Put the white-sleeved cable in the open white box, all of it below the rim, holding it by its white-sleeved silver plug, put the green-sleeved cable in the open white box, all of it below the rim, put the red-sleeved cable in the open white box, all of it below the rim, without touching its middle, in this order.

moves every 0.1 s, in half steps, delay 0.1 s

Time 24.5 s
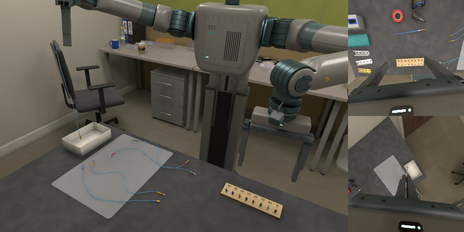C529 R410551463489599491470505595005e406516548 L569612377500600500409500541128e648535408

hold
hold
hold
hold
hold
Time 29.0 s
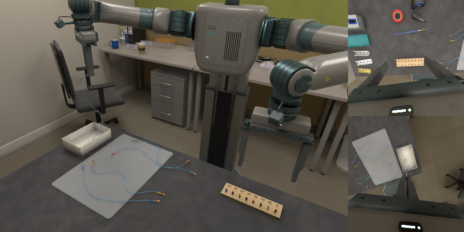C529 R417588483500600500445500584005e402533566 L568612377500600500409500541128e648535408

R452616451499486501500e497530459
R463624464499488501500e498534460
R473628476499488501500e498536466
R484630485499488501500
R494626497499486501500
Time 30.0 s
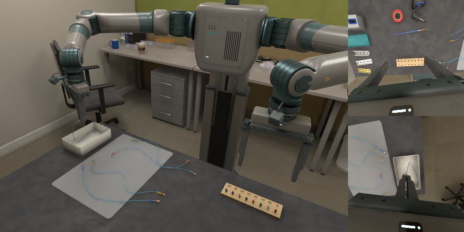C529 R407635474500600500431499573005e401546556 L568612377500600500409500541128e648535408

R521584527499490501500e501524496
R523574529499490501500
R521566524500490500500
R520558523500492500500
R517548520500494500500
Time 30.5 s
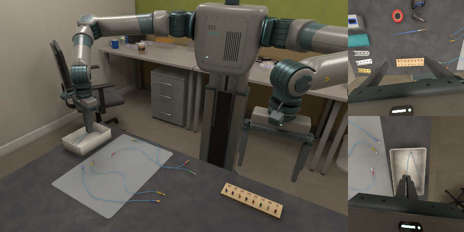C529 R411652479500600500426500568005e402551557 L568612377500600500409500541128e648535408

R513540515
R511530512500496500500
R507522507
R506512505
hold
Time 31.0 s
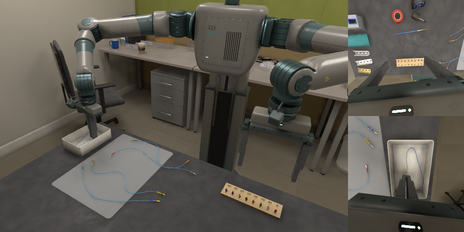C529 R413660482500600500424500565005e402554557 L568612377500600500409500541128e648535408

hold
hold
hold
hold
hold
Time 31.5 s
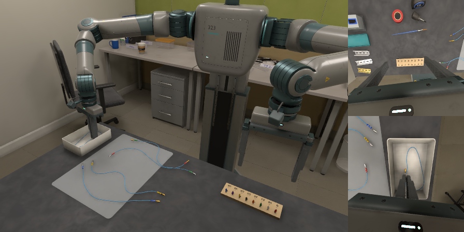C529 R413661482500600500424500565005e402555557 L568612377500600500409500541128e648535408

hold
hold
hold
hold
hold
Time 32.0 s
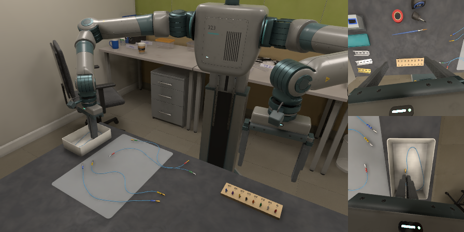C529 R413661482500600500424500565005e402555557 L568612377500600500409500541128e648535408

hold
hold
hold
hold
hold
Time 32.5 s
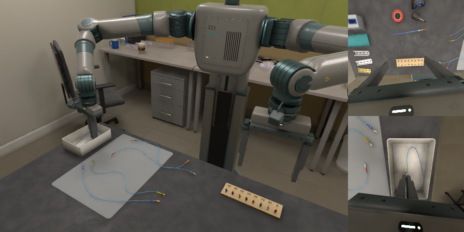C529 R413661482500600500424500565005e402555557 L568612377500600500409500541128e648535408

hold
hold
hold
hold
hold
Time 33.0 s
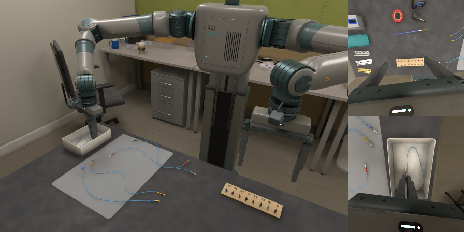C529 R413661482500600500424500565005e402555557 L568612377500600500409500541128e648535408

hold
hold
hold
hold
hold
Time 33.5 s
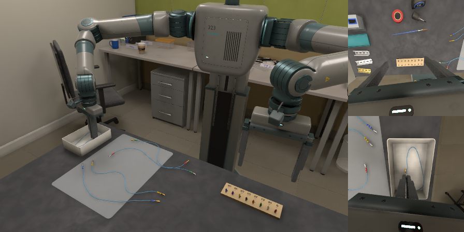C529 R413661482500600500424500565005e402555557 L568612377500600500409500541128e648535408

hold
hold
hold
hold
hold
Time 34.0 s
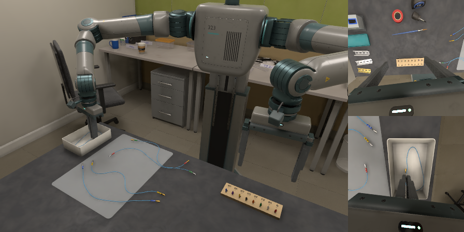C529 R413661482500600500424500565005e402555557 L568612377500600500409500541128e648535408

hold
hold
hold
hold
hold
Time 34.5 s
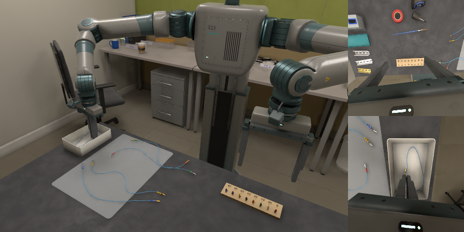C529 R413661482500600500424500565005e402555557 L568612377500600500409500541128e648535408

hold
hold
hold
hold
hold
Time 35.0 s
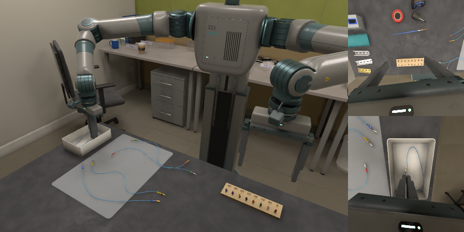C529 R413661482500600500424500565005e402555557 L568612377500600500409500541128e648535408

hold
hold
hold
hold
hold
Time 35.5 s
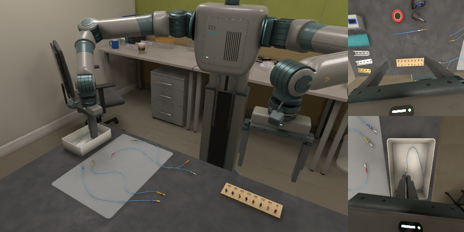C529 R413661482500600500424500565005e402555557 L568612377500600500409500541128e648535408

hold
hold
hold
hold
hold
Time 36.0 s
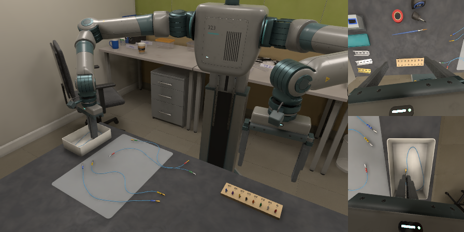C529 R413661482500600500424500565005e402555557 L568612377500600500409500541128e648535408

hold
hold
R501498501500500500513
hold
hold
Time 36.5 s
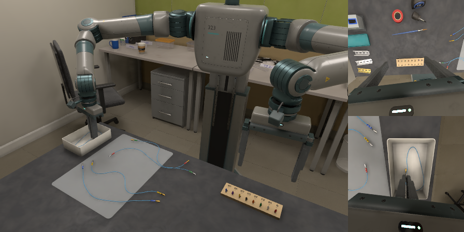C529 R413661482500600500424500565015e402555557 L568612377500600500409500541128e648535408

hold
hold
R501488501
R501474501
R501442501
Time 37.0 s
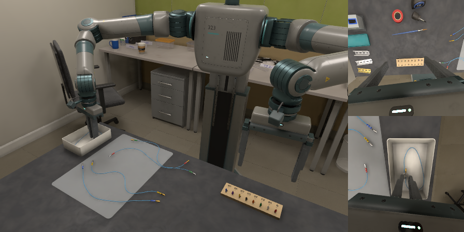C529 R413661482500600500424500565018e402555557 L568612377500600500409500541128e648535408

R504412501
R521390492500498500500
R542382484500494500503
R575406468500476500500e500468462
R603440455500456500503
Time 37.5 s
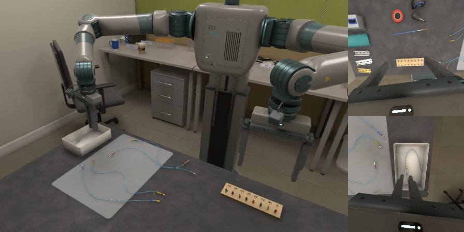C529 R415645481500600500423500564019e402550561 L568612377500600500409500541128e648535408

R626472444501440501500
R643492438501434501500
R652498433500434500500
R657502434501434499504e528502356
R658502433501434499500
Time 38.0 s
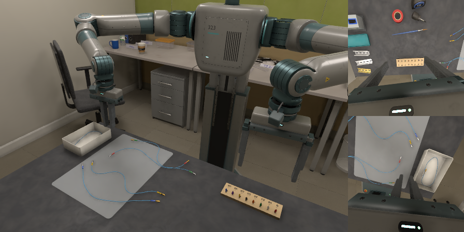C529 R439638470499600500406499533022e403548543 L568612376500600500409500541128e648535408

R658502433500434500500
R658502433499436499500
R658502433499436499503
R658502433499436499500e578506352
R658500433499434499500
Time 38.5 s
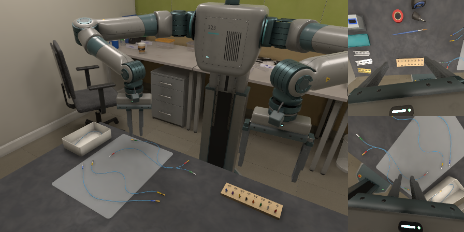C529 R470639456499600500401499489029e412549514 L569612376500600500409500541128e648535408

R658500433500434500500
R658500433500434500504
R657502434501434499500
R650504436500434497500
R633514442499438499500
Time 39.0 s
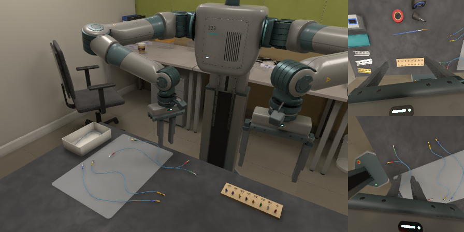C529 R500640442499600500416499446033e432550485 L569612376500600500409500541128e648535408

R614528452499446499500
R586550465499462499500
R563572476499480499497
R538574485
R519562493
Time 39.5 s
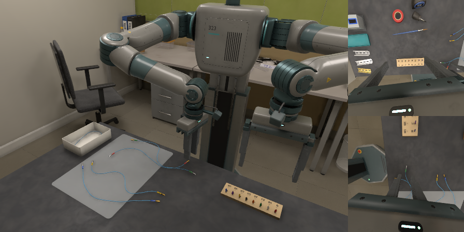C529 R522647432499600501438500422030e450556470 L569612376500600500409500541128e648535408

R507540498
hold
hold
hold
hold
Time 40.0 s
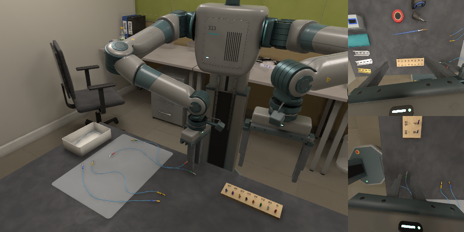C529 R525655431500600500439500421030e454562469 L569612376500600500409500541128e648535408

hold
hold
R497498503
R494498503
hold
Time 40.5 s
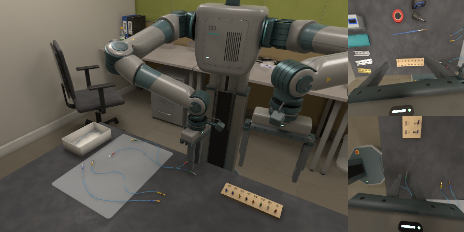C529 R525655431500600500439500421030e454562469 L569612376500600500409500541128e648535408

R497498503
hold
hold
R500508503
R499518501
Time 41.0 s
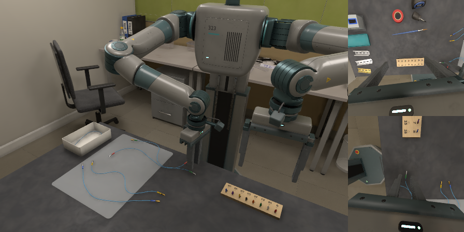C529 R524655431500600500439500421030e453562470 L569612376500600500409500541128e648535408

R497536503
R497548503
R497550503
R499540501
R499524501
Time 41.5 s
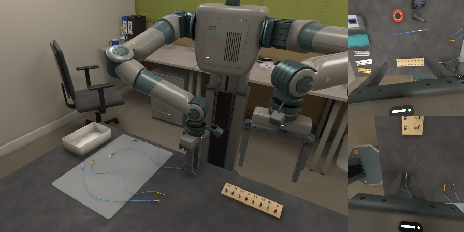C529 R524661431500600500439500421030e454566470 L569612376500600500409500541128e648535408

hold
hold
R500500503500498500470
hold
hold
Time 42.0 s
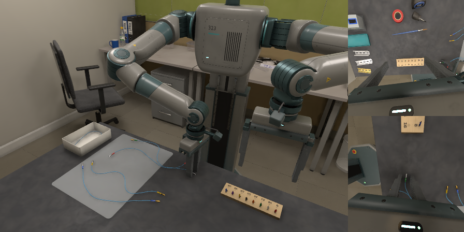C529 R524665431500600500439500421029e455568470 L569612376500600500409500541128e648535408

hold
hold
hold
R496486504499504499500
R495470506499506499500
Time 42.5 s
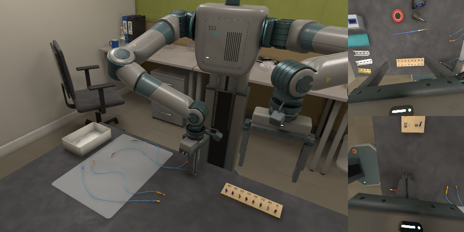C529 R524665431500600500439500421005e455568470 L569612376500600500409500541128e648535408

R486436509499512499500e478456504
R478406515500516500500
R464384524500520500500
R453378531500528500500
R440382537501544501500
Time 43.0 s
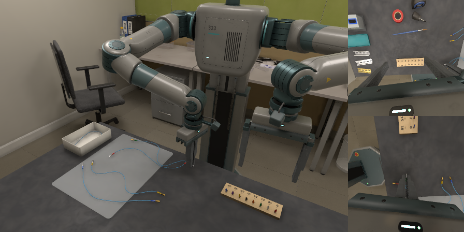C529 R521653433500600499433499426005e450559471 L569612376500600500409500541128e648535408

R429388543503560500500
R416390551503570500500
R405390557501574499500
R397388563501574499500
R394388566501574501500
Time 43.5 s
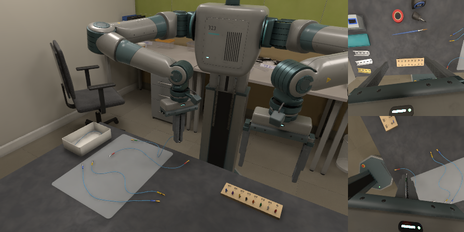C529 R509633440500600499413500452005e435546482 L569612376500600500409500541128e648535408

R393388568501574501500e418432606
R394388566501576501500e423432611
R393390568500576500500e431434618
R392394569499576501500e437440624
R390396571497572503500e443446629
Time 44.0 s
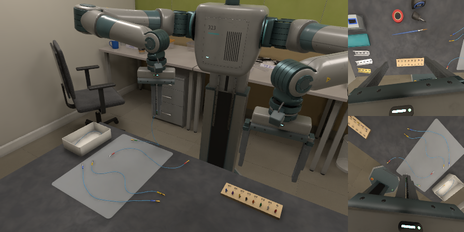C529 R486609453500600499400500506005e418532504 L569612376500600500409500541128e648535408

R389400575496570504500e450454633
R388402576493570505500e456462638
R388402579492572506500e462470641
R395398575489572506500e471470636
R403392569488570508500
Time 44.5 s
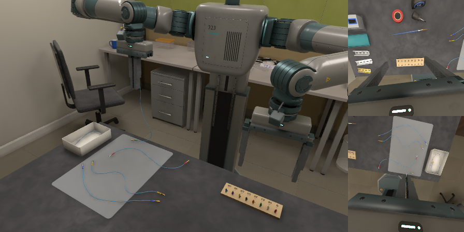C529 R465589467497600495415500552005e407523531 L569612377500600500409500541128e648535408

R422374553483556509500
R438360538484538512500
R452354524482524514500e508452548
R458362516484516515500e512450532
R460390512488512513500
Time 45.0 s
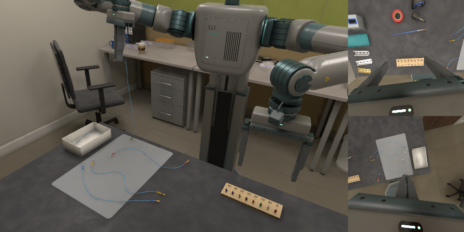C529 R449565477488598487438503578005e406516551 L568612377500600500409500541128e648535408

R461420513491508510500
R455454514
R448478515500502503500
R439492517503500500500
R432498519504500498500
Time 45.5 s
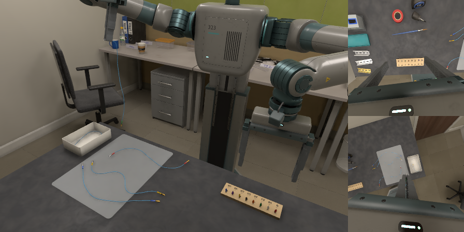C529 R440550480481596482442504581005e406512557 L569612377500600500409500541128e648535408

R427500521504500498500
R427500521504500498500
R432500519504502498500e496520529
R437500519504502498500e498514523
R447498514e500508518
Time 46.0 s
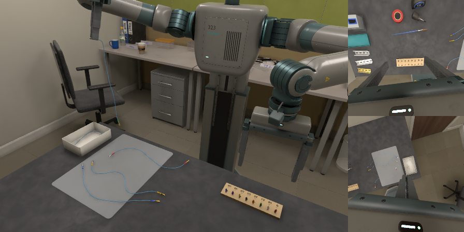C529 R426550483483597485442503581005e405518564 L568612377500600500409500541128e648535408

R455498514503500500500
R460498512503500500500
R465498512
R469498510503500500500
R476498508
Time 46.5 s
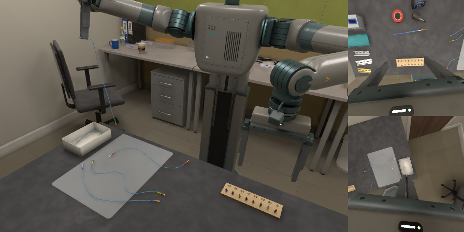C529 R417550485484598487442502582005e405520568 L568612377500600500409500541128e648535408

hold
R494498503
hold
hold
hold
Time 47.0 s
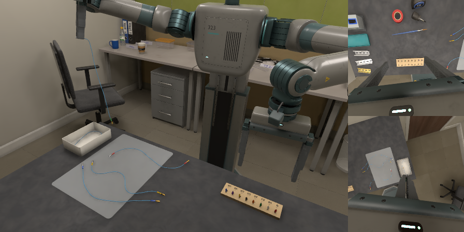C529 R413550486484598488442501582005e404521569 L568612377500600500409500541128e648535408

hold
R504498501
R507498501
hold
hold
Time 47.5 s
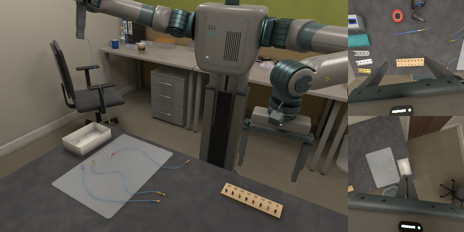C529 R413550486484598488442501582005e404521569 L568612377500600500409500541128e648535408

hold
hold
hold
hold
hold
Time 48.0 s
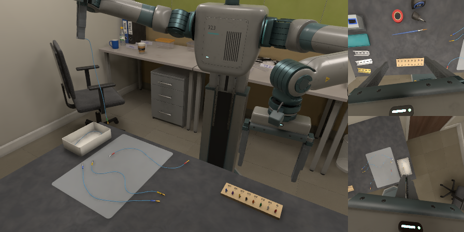C529 R414550486484598488442501582005e404520569 L568612377500600500409500541128e648535408

hold
hold
hold
hold
hold
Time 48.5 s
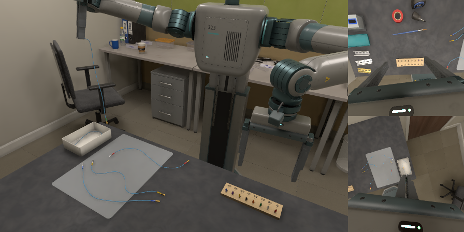C529 R414550486484598488442501582005e404520569 L568612377500600500409500541128e648535408

hold
hold
hold
hold
hold
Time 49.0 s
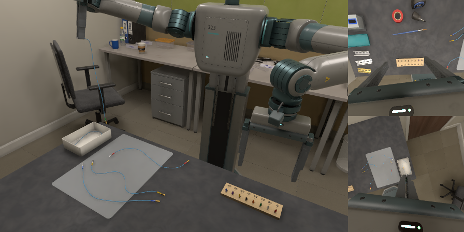C529 R414550486484598488442501582005e404520569 L568612377500600500409500541128e648535408

hold
hold
hold
hold
hold
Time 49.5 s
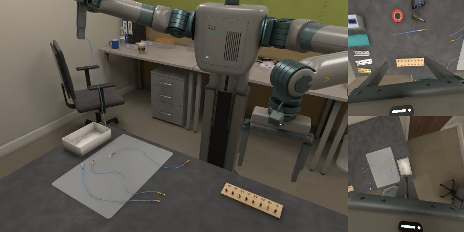C529 R414550486484598488442501582005e404520569 L568612377500600500409500541128e648535408

hold
hold
hold
hold
hold
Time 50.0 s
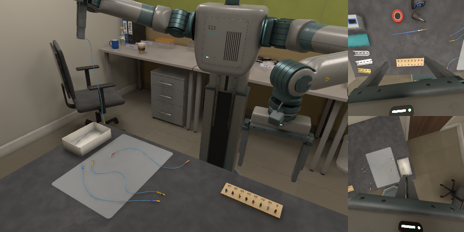C529 R414550486484598488442501582005e404520569 L568612377500600500409500541128e648535408

hold
hold
hold
hold
hold
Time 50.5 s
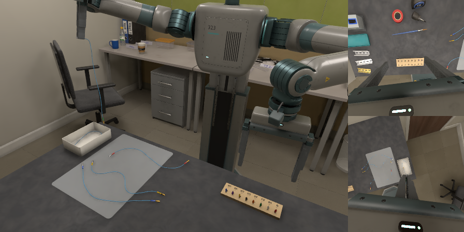C529 R414550486484598488442501582005e404520569 L568612377500600500409500541128e648535408

hold
hold
hold
hold
hold
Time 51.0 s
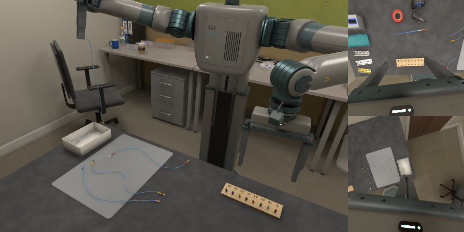C529 R414550486484598488442501582005e404520569 L568612377500600500409500541128e648535408

hold
R501514501
R500532500501500499500
R499554499
R497566494503500497500
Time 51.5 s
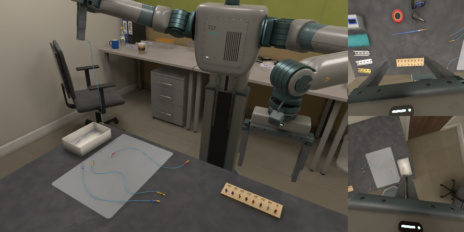C529 R413552486484598488442501582005e404521569 L569612377500600500409500541128e648535408

R496570486503502494500
R495570476503502494500
R490560461504502493500
R480548447504502493500e498500452
R462534428504502493500e500490435
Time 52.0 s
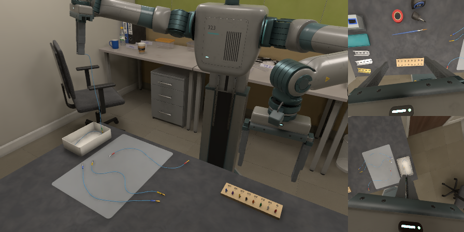C529 R412564483487599490443501582005e403526568 L568612377500600500409500541128e648535408

R445526415505502494500e502486421
R426520406505502494500e505484405
R414520404505502494500
R411522411504502496500
R414526425504504496500
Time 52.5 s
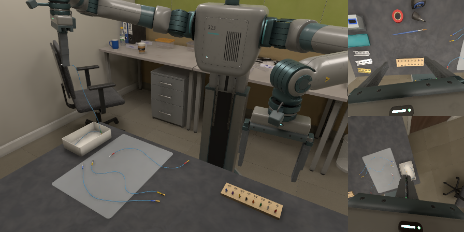C529 R403571468493600494444501583005e404524553 L568612377500600500409500541128e648535408

R433530455503504497500
R454536485501504496500
R484544523501502496500
R507552555503502497500
R529564578503502497500
